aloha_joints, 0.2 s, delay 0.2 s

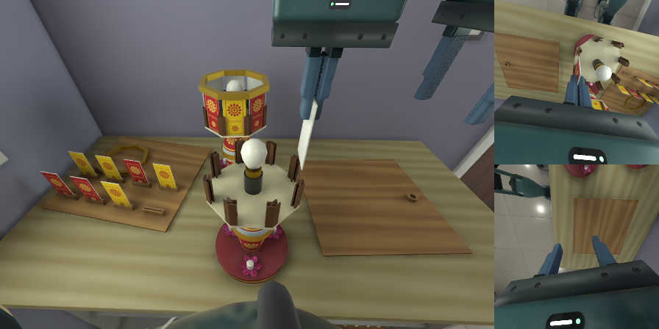R joints 151 42 -122 100 -46 97 117, 382 -211 372, 0 0 -100, 93 37 0, 56. L joints 142 4 -109 82 -36 88 70, 367 -44 361, -1 0 -100, -3 100 0, 1. Torso joints 347. Base. Head 6 41. Camera 113 9 483, 75 8 -66, 11 -99 0
[2.486, 0.067, -1.901, 1.434, -0.630, 1.531, 1.218, 0.01, 2.641, 0.734, -2.123, 1.754, -0.806, 1.692, 2.034, 0.51, 0.347, 0.000, 0.000, 0.000, 0.110, 0.722]

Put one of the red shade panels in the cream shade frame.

[2.478, 0.065, -1.909, 1.469, -0.637, 1.494, 1.250, 0.00, 2.642, 0.734, -2.123, 1.754, -0.806, 1.692, 2.034, 0.51, 0.347, 0.000, 0.000, 0.000, 0.109, 0.722]
